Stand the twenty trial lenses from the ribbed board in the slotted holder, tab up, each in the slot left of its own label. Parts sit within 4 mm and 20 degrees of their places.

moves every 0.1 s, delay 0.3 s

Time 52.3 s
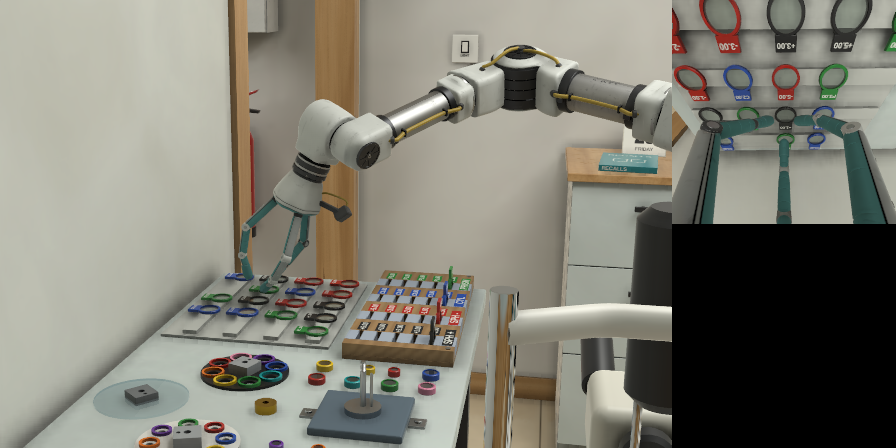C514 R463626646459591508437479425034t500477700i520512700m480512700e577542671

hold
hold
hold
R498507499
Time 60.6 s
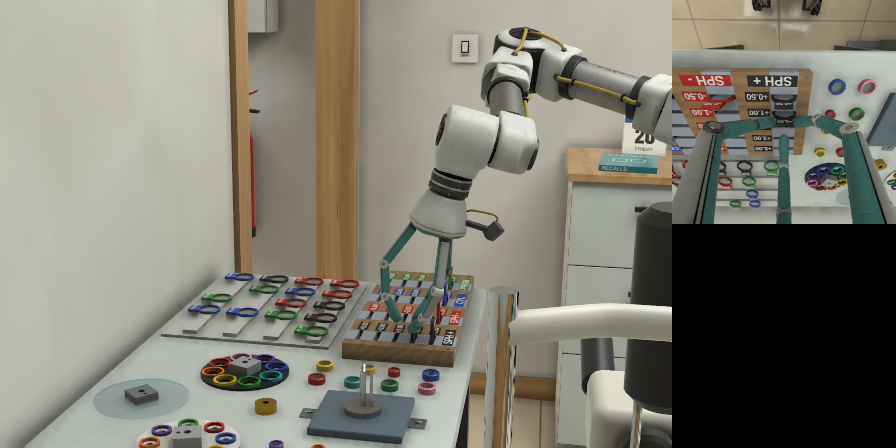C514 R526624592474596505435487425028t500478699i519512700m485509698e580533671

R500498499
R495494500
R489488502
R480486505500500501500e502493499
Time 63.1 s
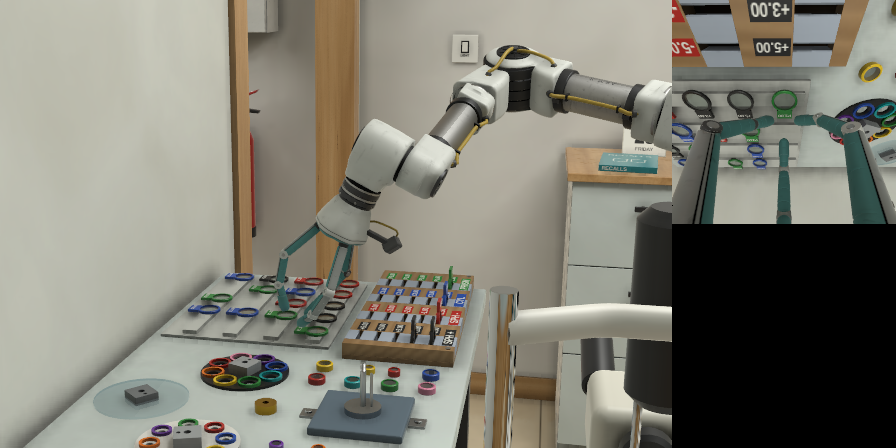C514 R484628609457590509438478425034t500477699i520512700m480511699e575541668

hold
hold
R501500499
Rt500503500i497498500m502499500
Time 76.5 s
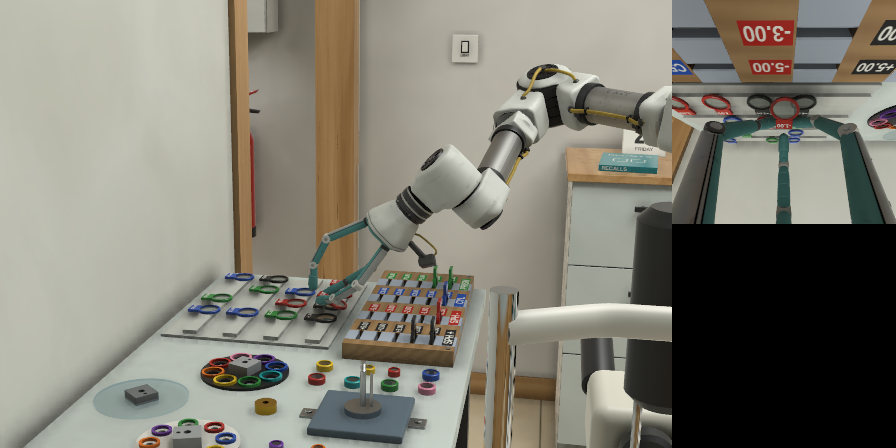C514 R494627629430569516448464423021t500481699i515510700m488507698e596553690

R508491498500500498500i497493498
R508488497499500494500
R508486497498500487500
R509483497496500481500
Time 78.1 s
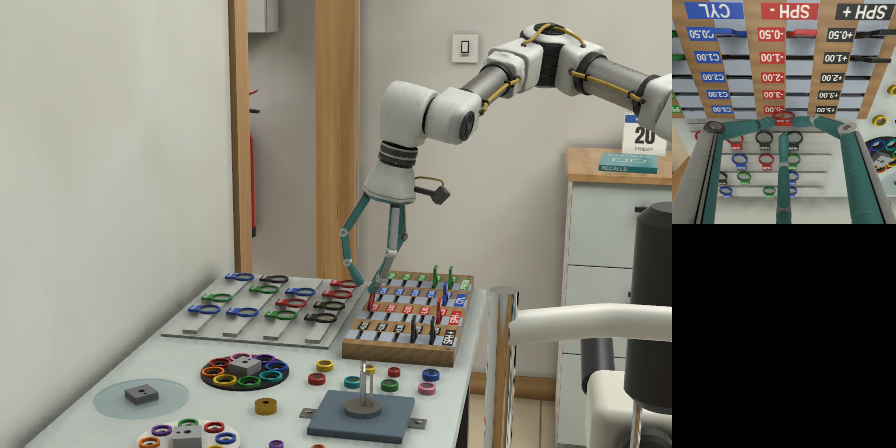C514 R515619623481598504434490425022t500481699i516510699m488506698e594531684

R528497484
R520497489
R512498493
hold
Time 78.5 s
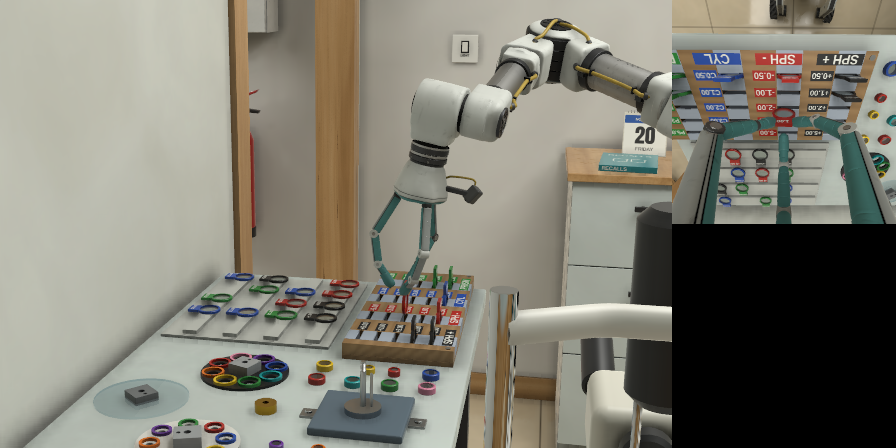C514 R527618617481598504434490425022t500481699i516510699m488506698e597530685

hold
hold
hold
hold
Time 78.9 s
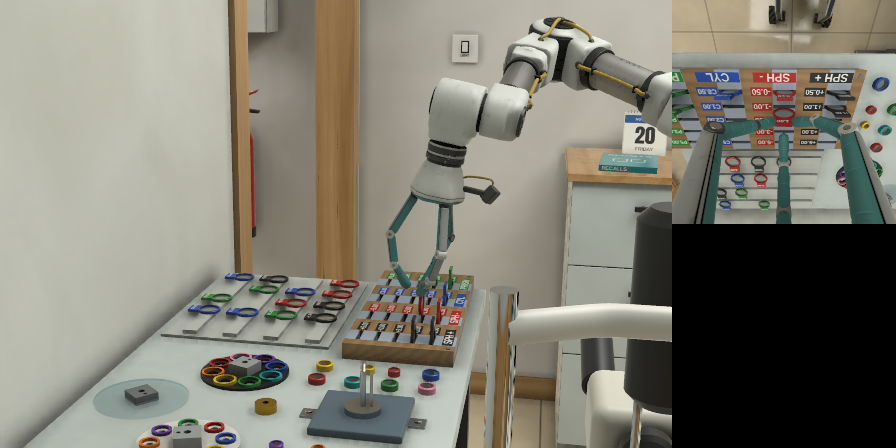C514 R531618615481598504434490425022t500481699i516510699m488506698e597529685

R500501498500499500500
R499502498500498500500
R499504498
R499505499e500501500
R500506499
R501506499
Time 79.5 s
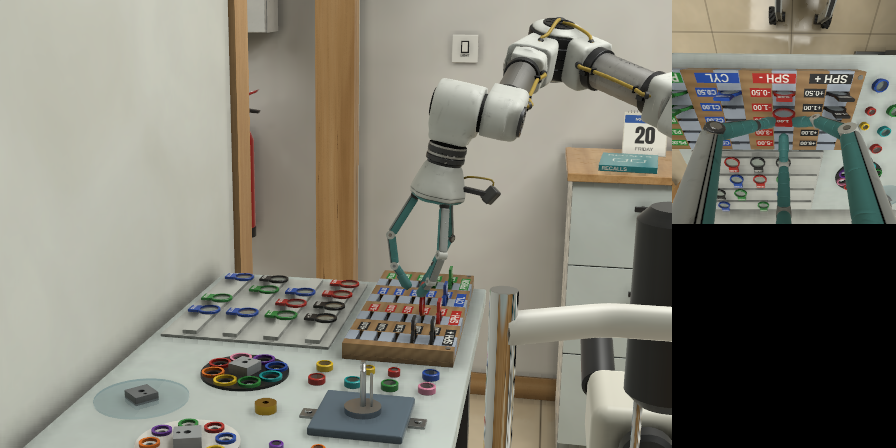C514 R531619615482598503435490424022t500481699i516510699m488506698e597530685

R501506499
R501506499
R501507499
R501507498
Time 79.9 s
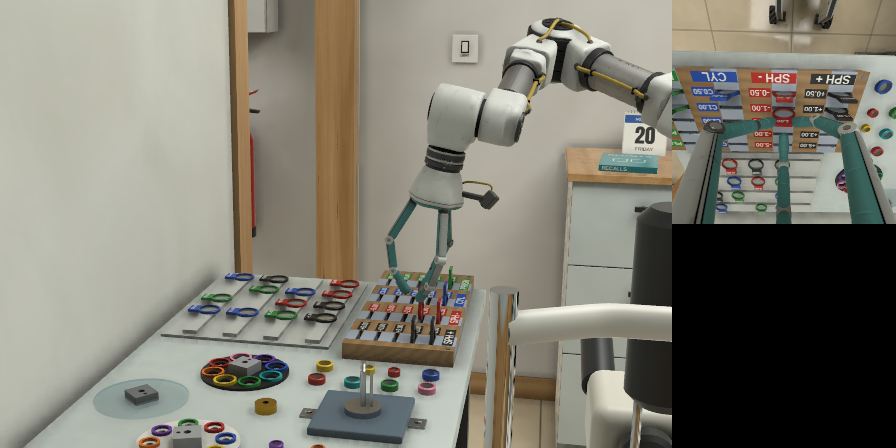C514 R531621615482598503436490424022t500481699i516510699m488506698e596530685

R501507498
R501505498
R500503499
hold
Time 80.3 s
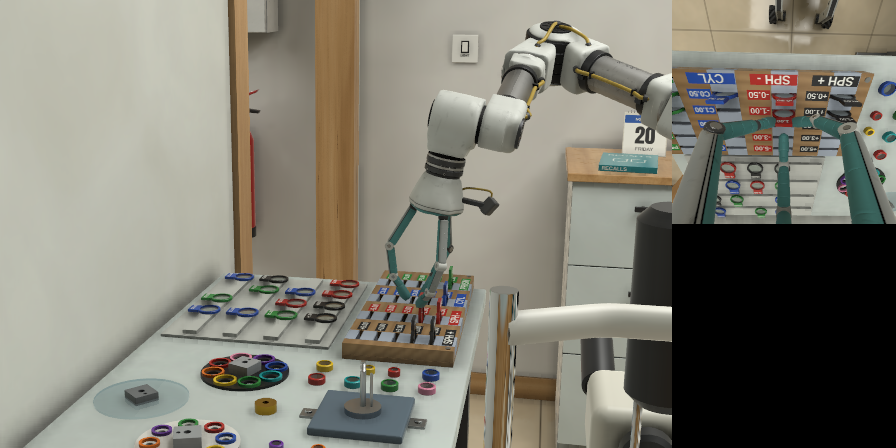C514 R531623615482598503436490424022t500481699i516510699m488506698e596532685

hold
hold
hold
hold
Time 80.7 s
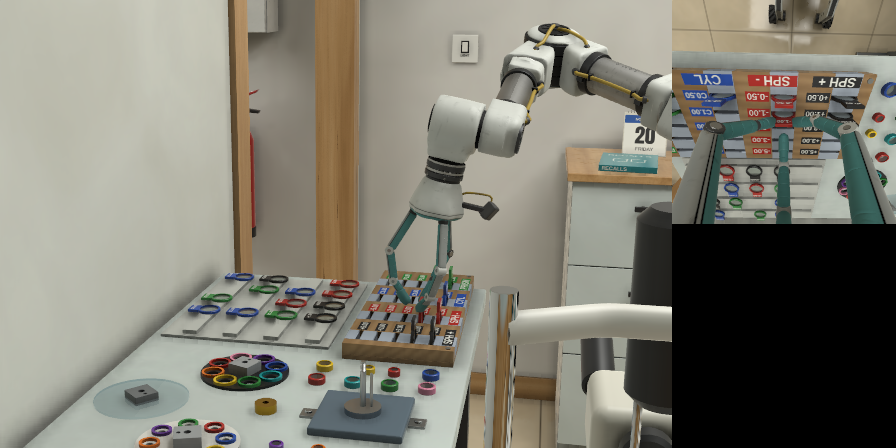C514 R531624615481598503436490424022t500481699i516510699m488506698e595532685

R501500499
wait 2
Rt500502500i498497500
Rt500501500i500499500
R500500499t500499500i501500500m499501500
Rt500498500i501500500m498501500
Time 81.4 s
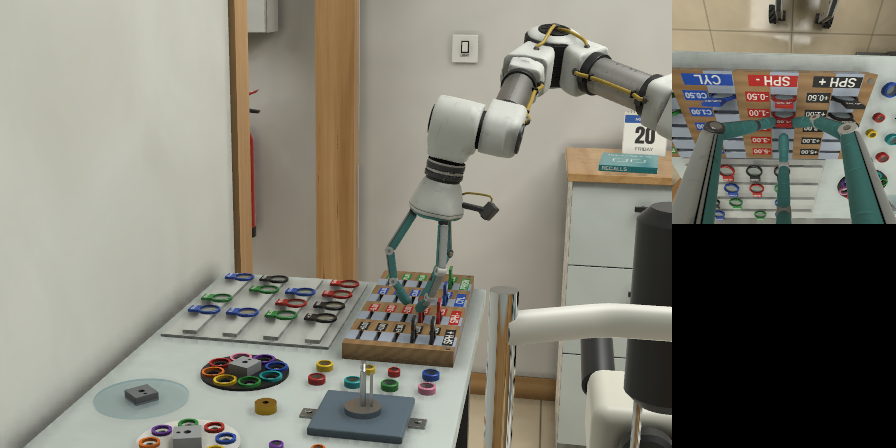C514 R531625615481598503436490424022t500481699i516510699m488506698e596532685

Rt500497500i502501500m497501500
Rt500497500i502501500m497501500
Ri502501500m497502500
Rt500499500m496503501
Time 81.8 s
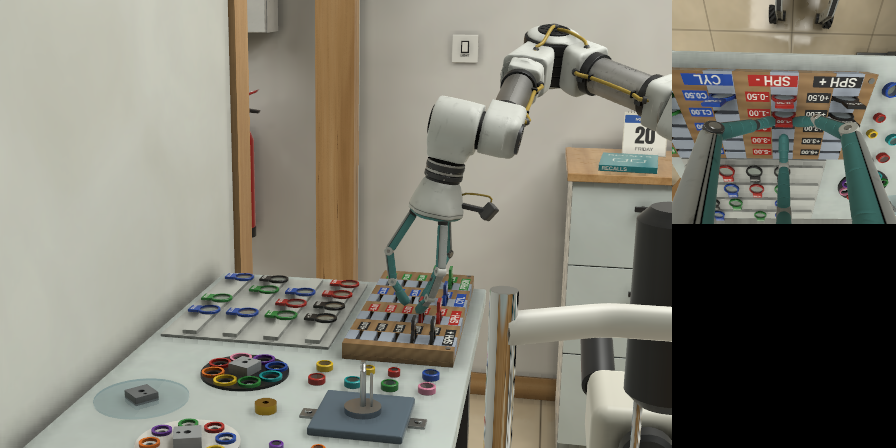C514 R530625615482598503436490424026t500478699i518511700m486507698e595532685

R498496499i501500500m496503501
R493490500
R485486502
R475485505501500501500
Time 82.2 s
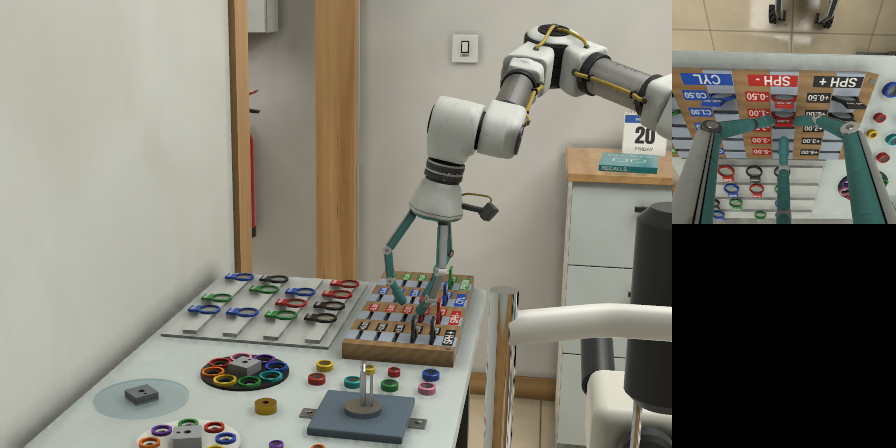C514 R530625615482598503436490424032t500476699i519512700m482510699e595532685

R465489507501500503500
R453495510501500505500e487502490
R444501512501500506500e484506489
R438504513502501507500e480508486
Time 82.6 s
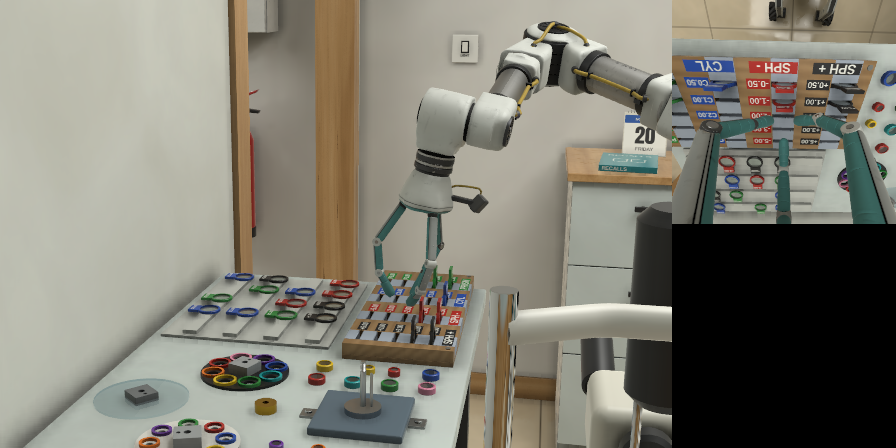C514 R523621616481598504436490424033t500476699i520512700m480511699e594531684

R435506513502501507500
R434505514502501508500
R434506514502501508500e478513482
R435505514502501509500e478513481
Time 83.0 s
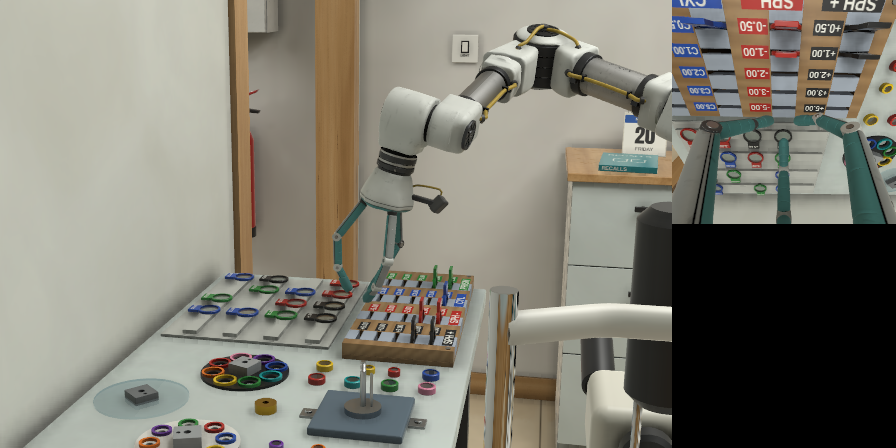C514 R504622621475597505436487424033t500476699i520512700m480511699e588533679

R435505514502500508500e476515478
R435505514502500508500e476518477
R437505514502500508500e477518476
R441505512502501508500e478516474
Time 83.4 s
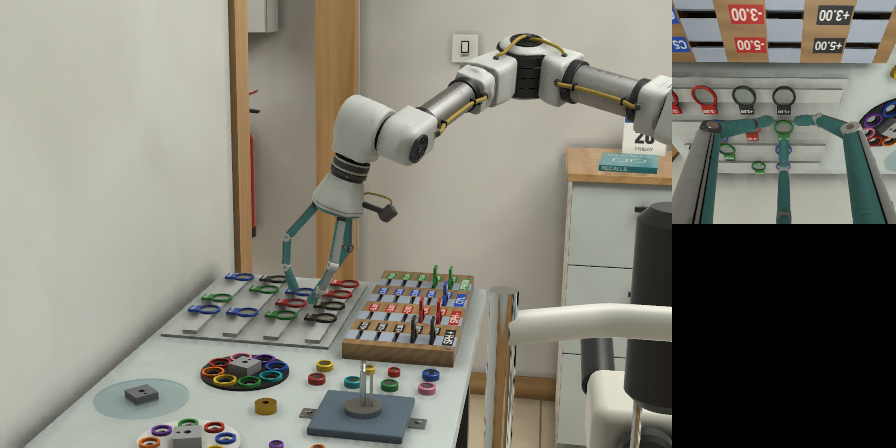C514 R482624625467594507436483425033t500476699i520512700m480511699e580537672

R450504510502501507500
R462502507
R475501505501500504500
hold
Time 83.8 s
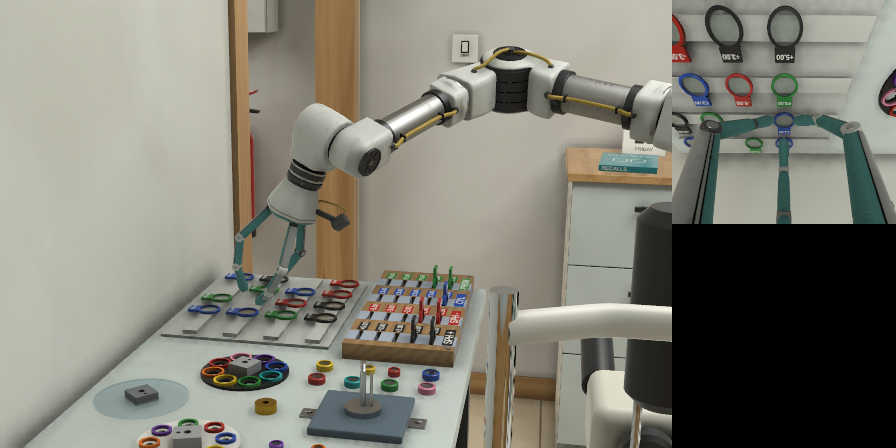C514 R462626630460591509437480425033t500476699i520512700m480511699e572542664

R496499501
hold
hold
hold
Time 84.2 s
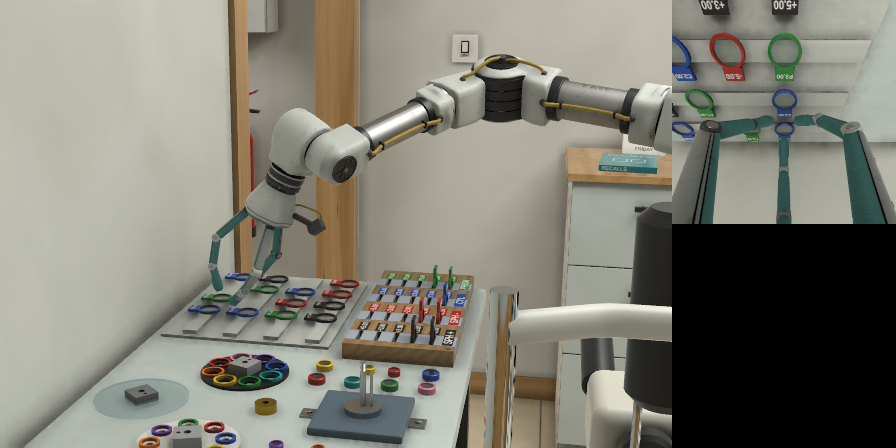C514 R455626631458590509438479425033t500476699i520512700m480511699e570544660

hold
hold
R501498498
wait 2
R499506499
R497514499
R497520499
R498518499
R500511499
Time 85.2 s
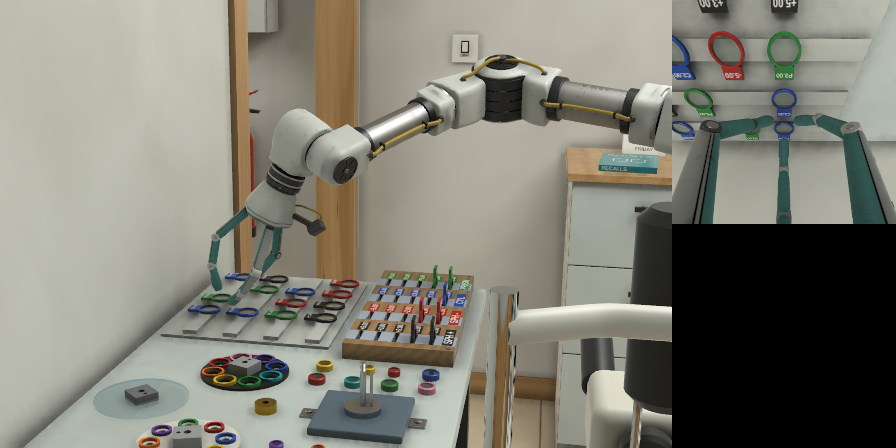C514 R455627631457590509438478425033t500476699i520512700m480511699e570545660

R501505499
hold
Rt500502500i497498499m502499500
Rt500504500i495497500m504498500
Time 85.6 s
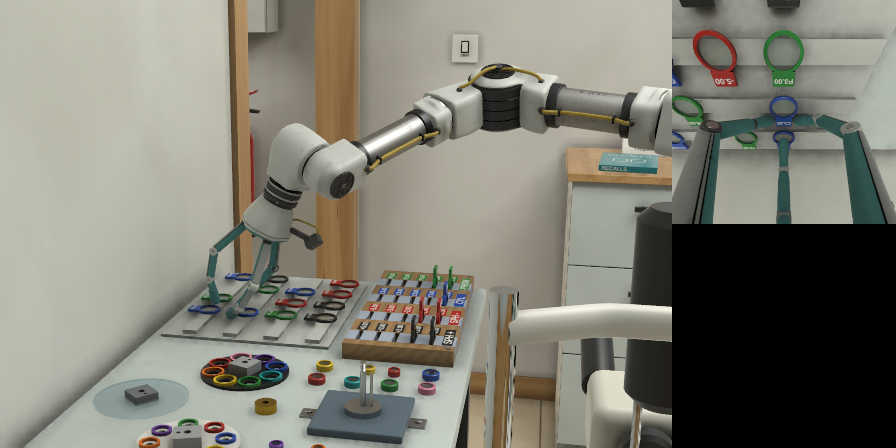C514 R454633631457590509438478425033t500476699i520512700m480511699e569548659

Rt500504500
Rt500504500m503498500
Rt500503499i496497498m503498499
Ri495496498m503498499
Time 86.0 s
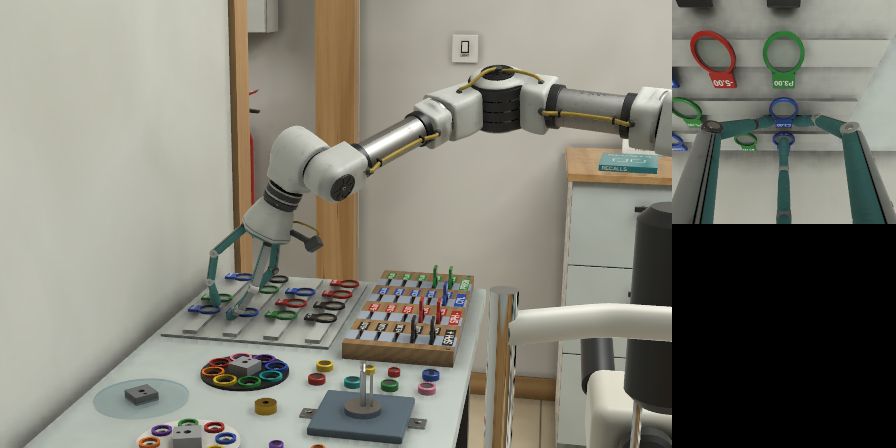C514 R454633631457590509438478425027t500479699i517510700m483510699e569549659

R501497499t500505499i494495498m504498499
R503490499500500503500
R507483500501500506500i496495499
R519479504502501509500i496494498e521487528
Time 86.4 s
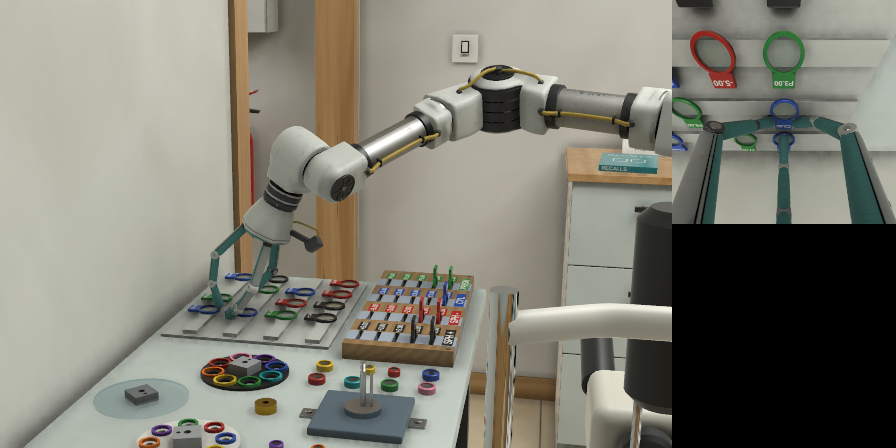C514 R454633631457590509438478425023t500480699i515510699m487507698e569549659

R533481510503500511500e531487540
R550486515503500512500e542491551
R562491520502500512500e553498558
R570495521502500512500i497493499
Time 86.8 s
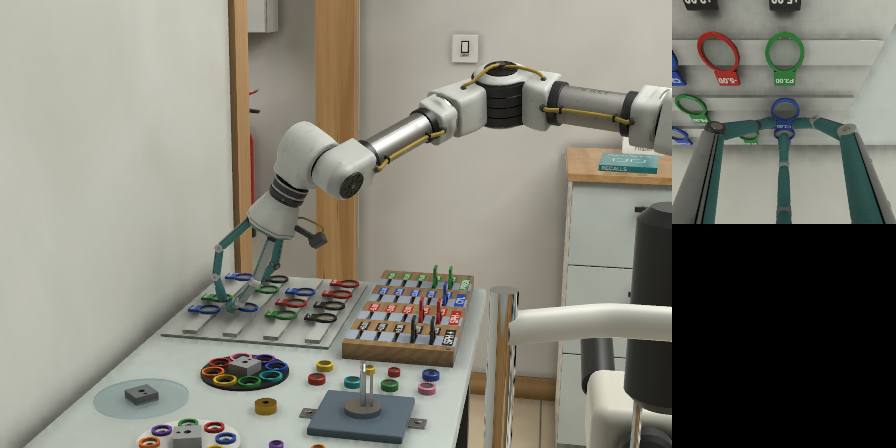C514 R456628632452587511439475425020t500481699i514511699m489506698e574545667

R572497522502500511500
R570498520502500511500
R565500517502500510500
R556505510502500510500e549519530
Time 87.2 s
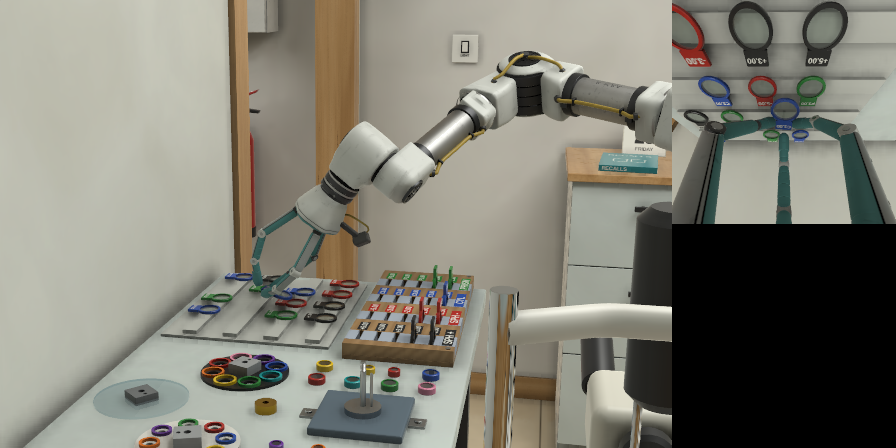C514 R475625639440579513443469424021t500481700i515510700m489506698e592545686

R545511503502500509500
R532514498
R521513496
R514505496
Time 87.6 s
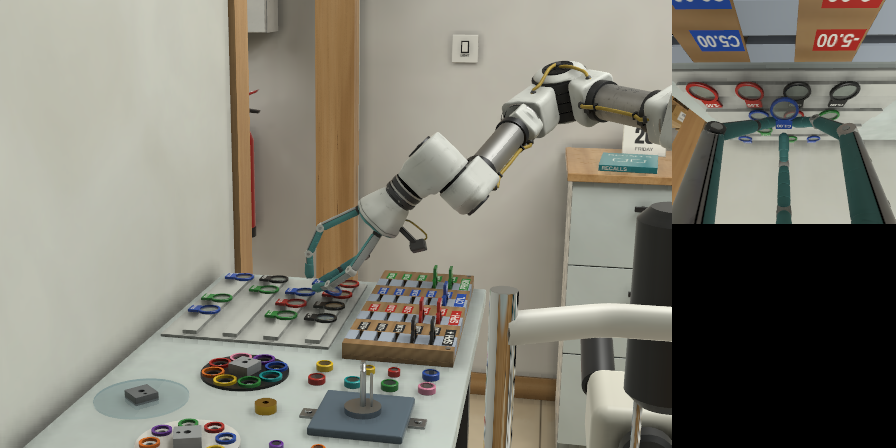C514 R494625645431571515447465423021t500481700i516510700m489506698e608551697

R510497497
R509491497499500497500
R507487497499500494500
R508485498497500487500
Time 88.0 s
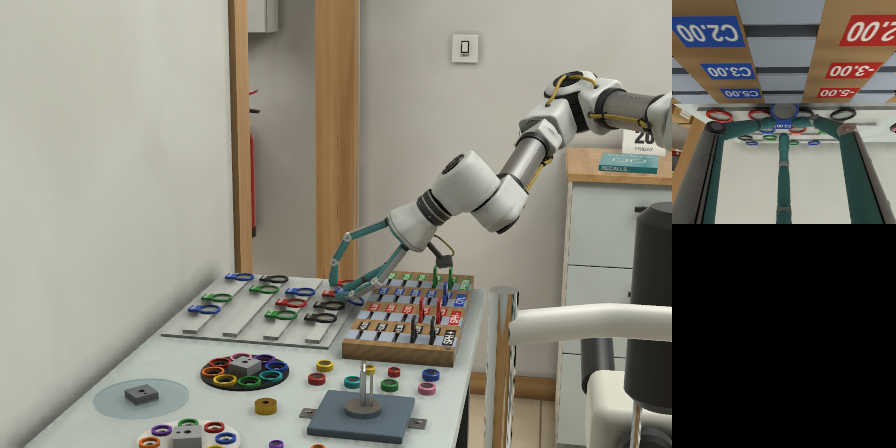C514 R501629645429568515448463423021t500481700i516510700m489506698e612555699

R509483497496500481500
R510483496495500476500
R511483495495500474500e489460489
R512485495494500474500e487464487
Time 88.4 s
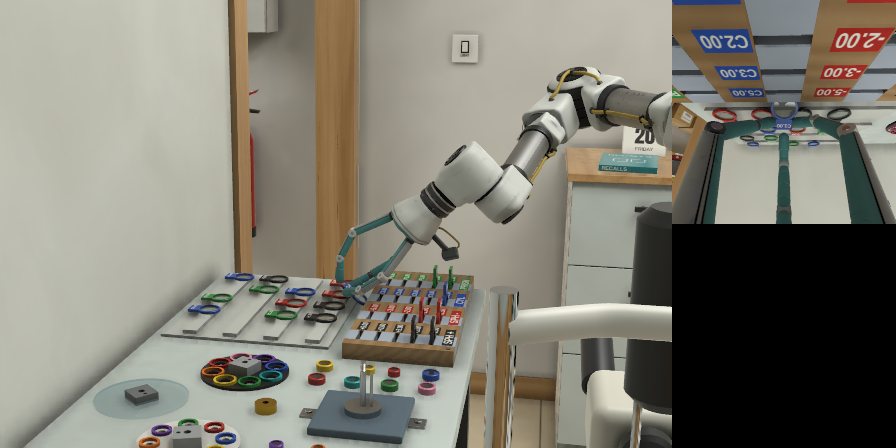C514 R504626644434574514445466424021t500481700i516510700m489506698e612549698

R514485495494500474500e485467485
R516487495494500474500
R519489494495500475500
R528491491496500482500
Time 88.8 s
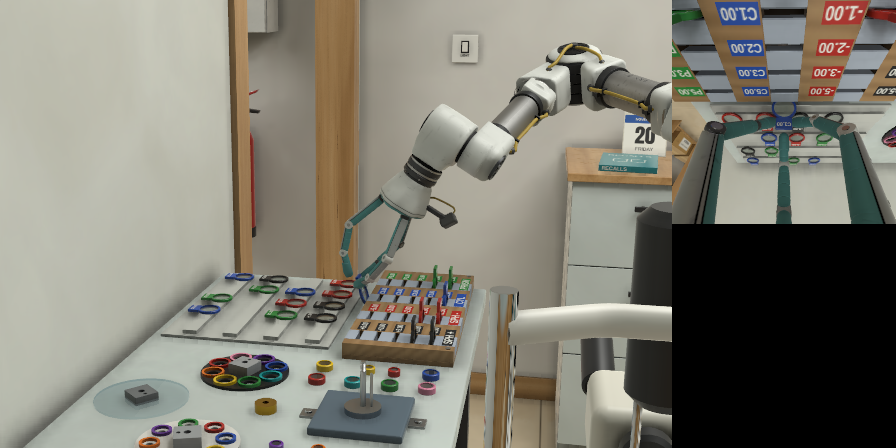C514 R509622643457590509438478425021t500481700i516510700m489506698e608537694

R539492489
R549493488e526497513
R553493488e531498515
R546496489
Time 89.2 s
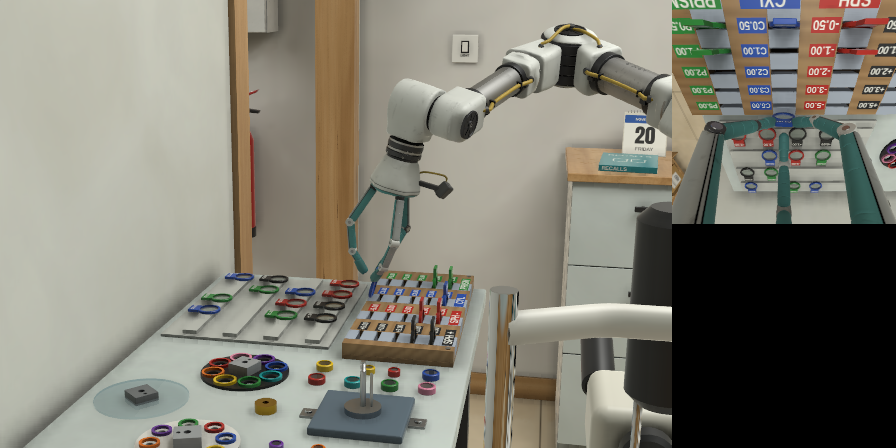C514 R517620641480598504434490426021t500481700i516510700m489506698e606532692

R534497491
R520498494
hold
hold
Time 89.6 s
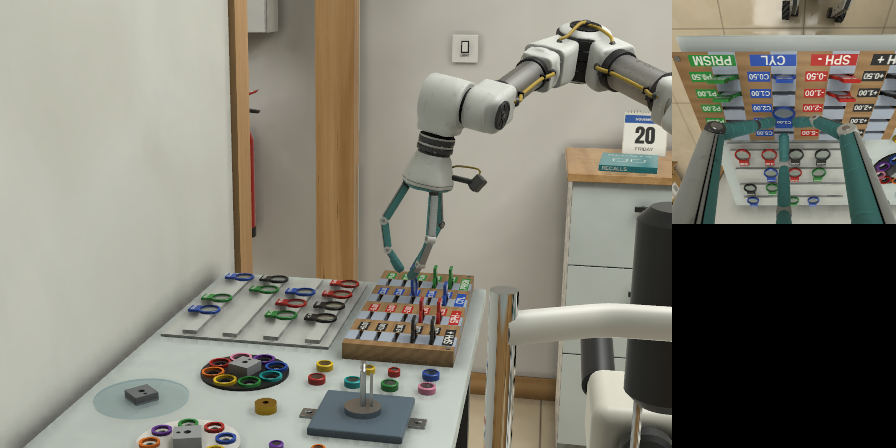C514 R532618638481598504434490426021t500481700i516510700m489506698e614531696

hold
hold
hold
hold
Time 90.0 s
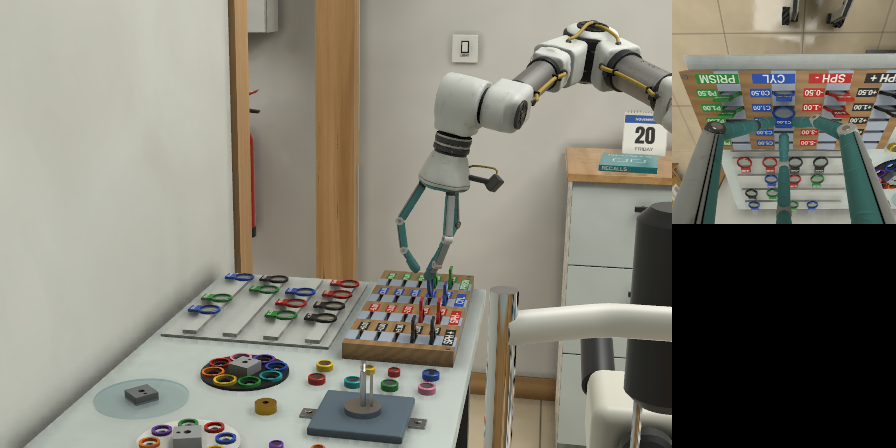C514 R536618637482598504433491426021t500481700i516510700m489506698e615531696

hold
R500499499t500504499i495493497
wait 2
R501499499501499503500
R502500499502497508500
R503502498502496510500
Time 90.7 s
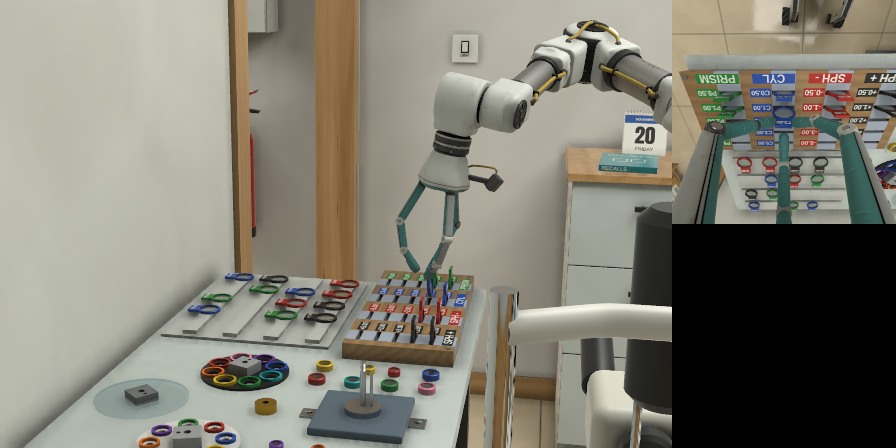C514 R536618637482598504433491426021t500481700i515510699m489506698e615531696

R503504498
R502506498
R501507498500499501500
R501507498
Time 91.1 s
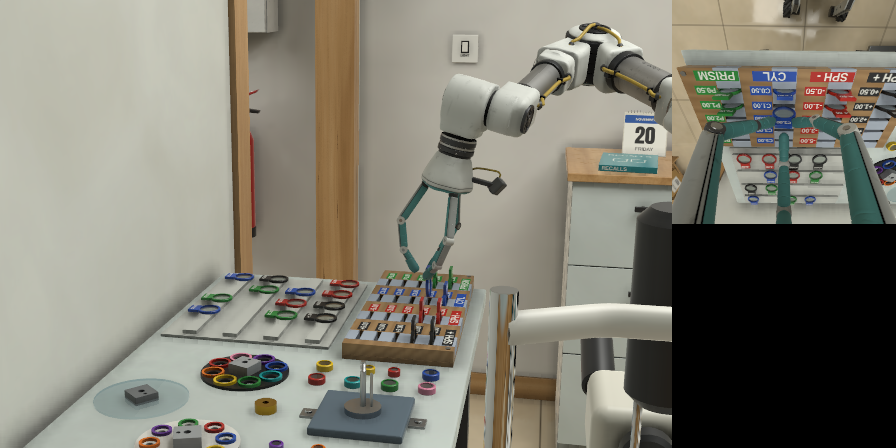C514 R536618637474597505437487424021t500481700i515510699m489506698e618534698

R501506499
R501506499
R501507499
R501507498
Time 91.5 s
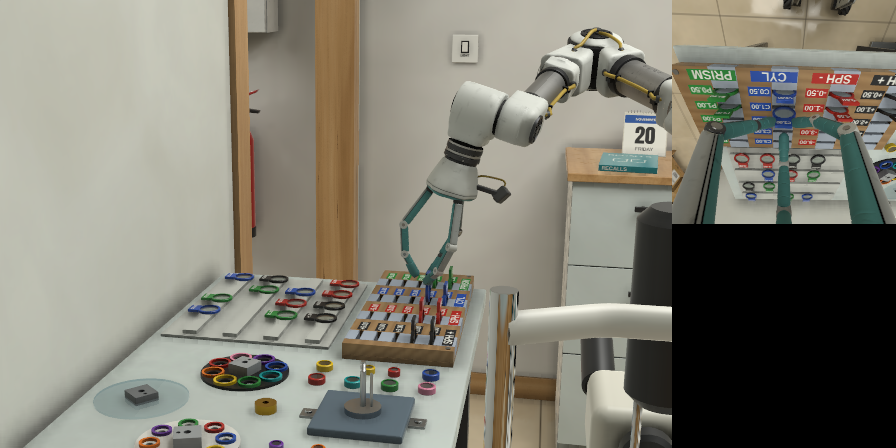C514 R536621637473596505438486423021t500481700i515510699m489506698e618535699

R501507498
hold
R501502499
hold
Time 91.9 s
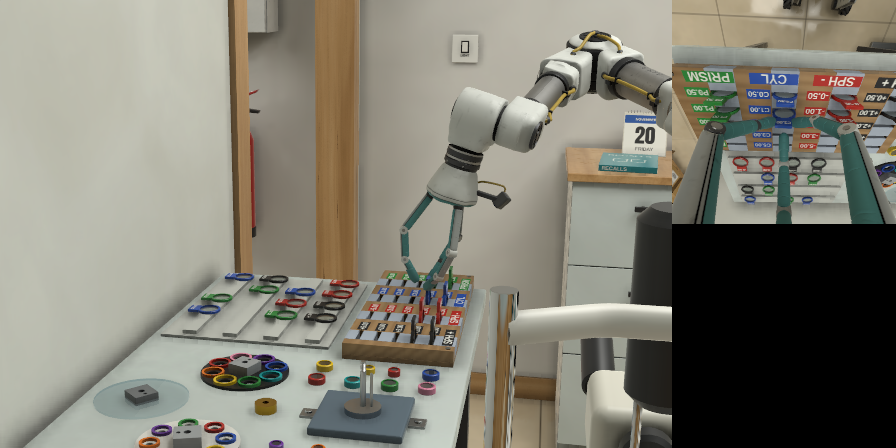C514 R536623637473596504438486423021t500481700i515510699m489506698e618536699

hold
hold
Rt500503499i497496499
Rt500501500i499499500
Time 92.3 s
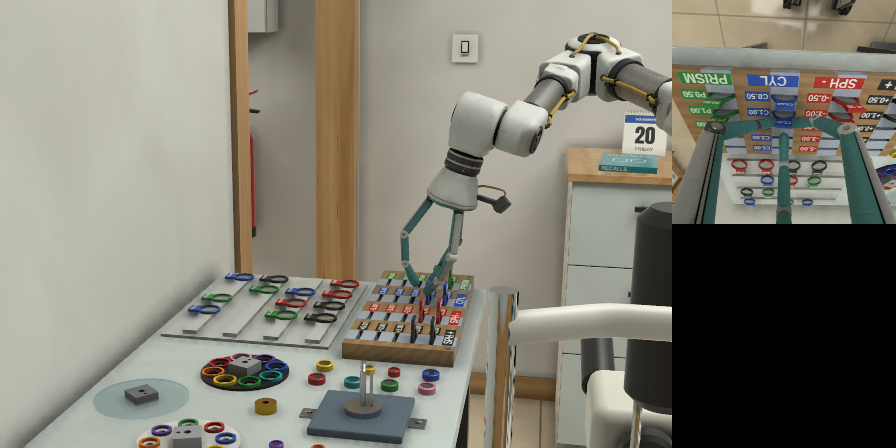C514 R536624637473596504438486423021t500481700i515510699m489506698e618537699

Rt500499500i501500500m499500500
Rt500498500i501500500m498501500
Rt500498500i502501500
Rt500498500i502501500m497502500
Rt500497500i503501500m497502500
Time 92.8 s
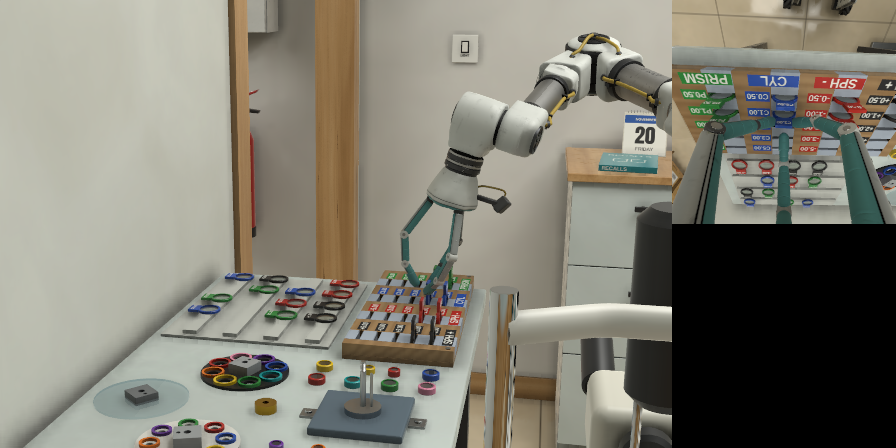C514 R536624637473596504438486423023t500479700i516511700m488506698e618537699

Rt500499500m495503501
Rm495503501
hold
R499497499
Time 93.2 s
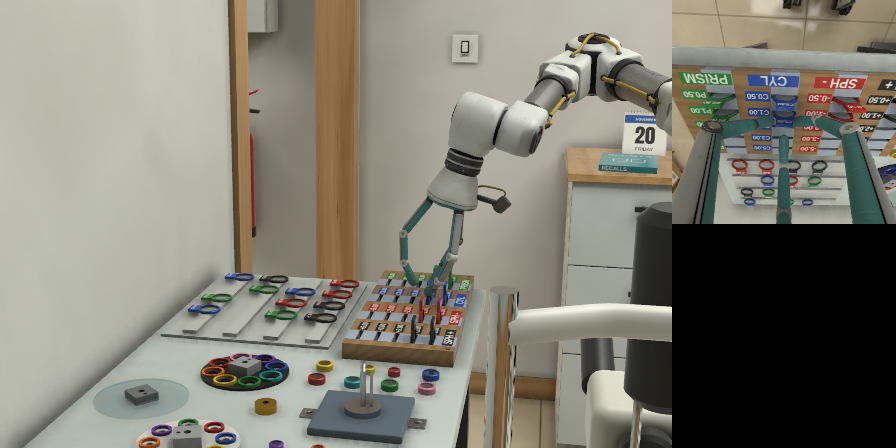C514 R536624637473596504438486423029t500476700i519512700m485509698e618537699

R494492500m499501501
R487487502e496492496
R479486504501500501500e494491496
R470488508501500502500e490492494
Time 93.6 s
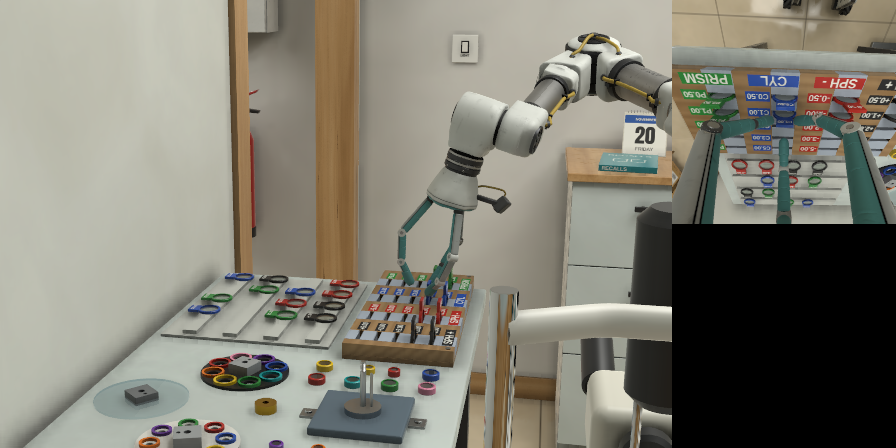C514 R536624637473596504438486423033t500477700i520512700m481511699e618537699

R461495513501501503500
R451500518501501505500
R445505521501501505500
R442506523501501506500e478507491
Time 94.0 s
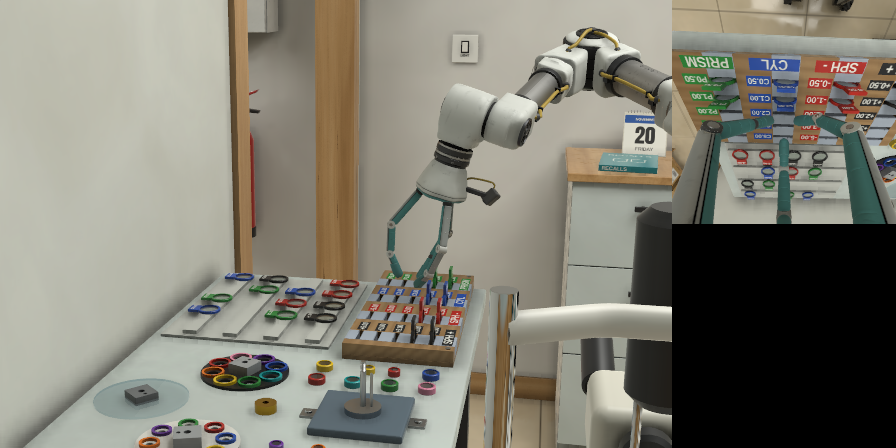C514 R528620639472596505438486423033t500477700i520512700m480512700e614534697

R440506523502501506500
R440506523502501507500
R440506523502501507500
R442507523501501507500e473510486
